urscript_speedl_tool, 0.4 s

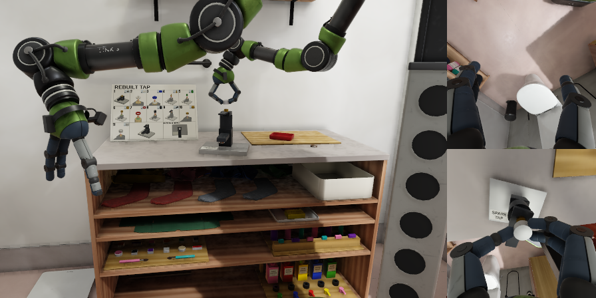R 11 142 1347, 10 100 3, 98 -10 16, 19, tips 0 -18 129, 12 18 130, -12 18 131. L -294 215 595, 0 100 0, 81 0 -58, 126, tips 0 75 145, 12 -74 147, -12 -74 147. Base. Camera 344, 0 24 97, 100 -1 0

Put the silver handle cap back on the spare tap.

speedl(in_tool([0.001, -0.001, 0.001, 0.00, 0.00, 0.00]), a=5) # right
rq_move(247) # right
set_thumb([0.000, 0.004, 0.000]) # right
set_index([0.000, -0.002, 0.000]) # right
set_middle([0.000, -0.005, -0.003]) # right
speedl(in_tool([0.000, 0.000, 0.000, 0.00, 0.00, 0.00]), a=5) # left
rq_move(0) # left
set_thumb([0.000, 0.000, 0.000]) # left
set_index([0.000, 0.000, 0.000]) # left
set_middle([0.000, 0.000, 0.000]) # left
set_base([0.000, 0.000, 0.000])
